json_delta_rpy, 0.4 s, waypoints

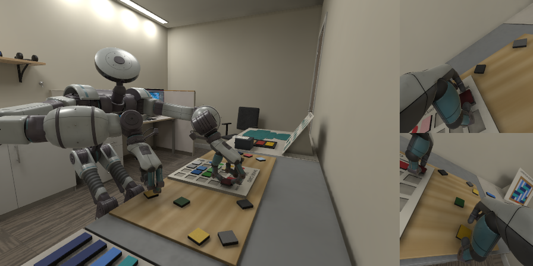R 738 -280 32, 0 0 -100, 95 -31 0, 26, tips 24 26 133, 25 90 135, 9 54 93. L 934 -68 37, 0 0 -100, -99 -12 0, 19, tips 24 -30 133, 25 -85 136, 9 -55 79. Base. Camera 1230 -721 368, -54 82 -19, 83 55 3

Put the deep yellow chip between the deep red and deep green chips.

{"right": {"position": {"x": 1.0, "y": -0.3, "z": -12.3}, "rotation": {"roll": 0.0, "pitch": 0.0, "yaw": 0.5}, "thumb": {"thumb_x": -0.1, "thumb_y": -0.1, "thumb_z": 0.0}, "index": {"index_x": -0.4, "index_y": 0.0, "index_z": -0.1}, "middle": {"middle_x": 0.0, "middle_y": 0.0, "middle_z": -0.7}}, "left": {"position": {"x": -0.9, "y": 0.6, "z": -9.4}, "grip": 0.03, "thumb": {"thumb_x": -0.1, "thumb_y": -5.0, "thumb_z": -2.2}, "index": {"index_x": 1.0, "index_y": 6.7, "index_z": -2.4}, "middle": {"middle_x": 0.0, "middle_y": 0.0, "middle_z": -0.1}}, "base": {"forward": -0.1, "left": 0.0, "turn_left": 0.0}}
